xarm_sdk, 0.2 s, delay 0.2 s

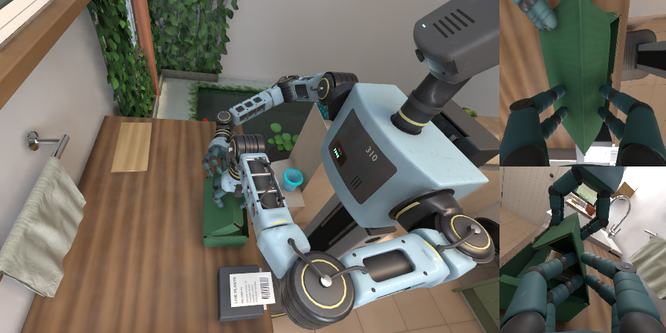R 420 -149 123, 22 96 -16, 84 -11 53, 2, tips 18 -13 128, 19 5 127, -19 11 128, -19 -6 126. L 396 -41 141, 5 -1 -100, -99 15 -5, 45, tips 19 30 131, 19 -30 130, -19 -29 131, -19 31 131. Base. Camera 523 307 743, -27 -59 -76, -96 20 18
right.set_servo_cartesian([420.4, -148.8, 123.0, 106.9, -56.3, 152.8])
right.set_gripper_position(17)
right.move_thumb(17.8, -13.4, 128.3)
right.move_index(18.6, 5.0, 126.5)
right.move_middle(-18.6, 10.6, 127.9)
right.move_ring(-18.6, -6.3, 125.7)
left.set_servo_cartesian([395.7, -41.1, 141.0, -177.3, -0.2, -98.4])
left.set_gripper_position(339)
left.move_thumb(18.6, 30.3, 130.5)
left.move_index(18.6, -30.4, 130.3)
left.move_middle(-18.6, -29.4, 130.8)
left.move_ring(-18.6, 31.3, 131.1)
base.move(0.0, 0.0, 0.0)

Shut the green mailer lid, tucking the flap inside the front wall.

right.set_servo_cartesian([409.9, -192.3, 133.7, 112.5, -55.1, 146.2])
right.set_gripper_position(64)
right.move_thumb(17.8, -14.9, 127.5)
right.move_index(18.6, 11.1, 127.1)
right.move_middle(-18.6, 14.6, 127.9)
right.move_ring(-18.6, -10.6, 126.1)
left.set_servo_cartesian([396.1, -40.8, 138.4, -177.3, 0.0, -98.5])
left.set_gripper_position(330)
left.move_thumb(18.6, 30.0, 130.4)
left.move_index(18.6, -29.2, 130.4)
left.move_middle(-18.6, -29.1, 130.8)
left.move_ring(-18.6, 30.7, 131.0)
base.move(0.0, 0.1, 0.0)
